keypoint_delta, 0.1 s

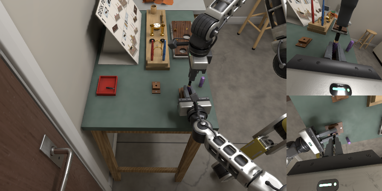R 172 568 506, 0 100 0, 2 0 100, 7. L 171 645 508, -6 17 98, 100 0 6, 13. Base. Camera 1553, -1 80 59, 100 1 0

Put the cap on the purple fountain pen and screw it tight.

R500509500500500507500500493 L500500500488500500511500501 B500500500
